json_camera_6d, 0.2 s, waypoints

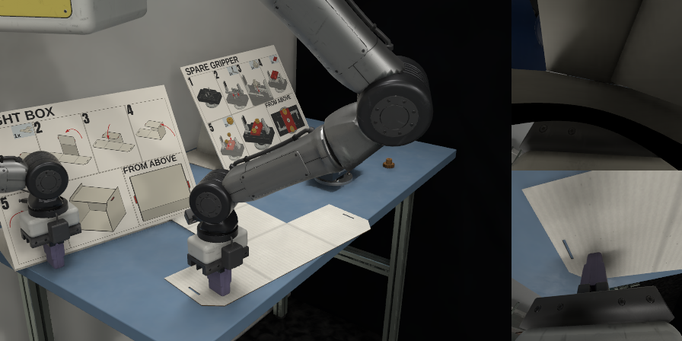R -64 202 1011, 0 93 38, 74 -26 62, 0. L -384 168 1097, -2 93 38, 76 -24 61, 0. Base. Camera 584, 0 -93 -38
{"right": {"position": [-0.064, 0.202, 1.011], "rotation": [-0.675, -0.278, 0.683, 0.737, -0.258, 0.624], "gripper": 0.000}, "left": {"position": [-0.384, 0.168, 1.097], "rotation": [-0.653, -0.295, 0.698, 0.758, -0.235, 0.609], "gripper": 0.000}, "base": [0.000, 0.000, 0.000]}

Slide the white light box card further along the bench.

{"right": {"position": [-0.064, 0.206, 1.013], "rotation": [-0.675, -0.279, 0.683, 0.738, -0.258, 0.624], "gripper": 0.000}, "left": {"position": [-0.381, 0.168, 1.095], "rotation": [-0.653, -0.295, 0.698, 0.757, -0.235, 0.609], "gripper": 0.000}, "base": [0.000, 0.000, 0.000]}
